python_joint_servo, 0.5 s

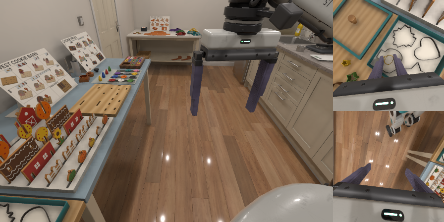R joints 155 78 -118 118 -61 115 -102, 300 -370 324, 0 0 -100, 56 83 0, 128. L joints 101 59 -119 113 -116 54 60, 523 280 61, 44 -3 -90, -7 -100 0, 36. Torso joints 400. Base. Head -40 34. Camera 137 -57 537, 63 -53 -57, -65 -76 0
right.servo_j([2.702, 1.357, -2.056, 2.056, -1.062, 2.011, -1.786])
right.gripper.move(0.128)
left.servo_j([1.771, 1.031, -2.085, 1.965, -2.024, 0.948, 1.044])
left.gripper.move(0.036)
torso.move(0.400)
base.move(0.000, 0.000, 0.000)
head.move(-0.701, 0.602)

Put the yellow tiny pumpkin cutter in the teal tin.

left.servo_j([1.757, 1.031, -2.088, 1.958, -2.031, 0.930, 1.027])
left.gripper.move(0.028)
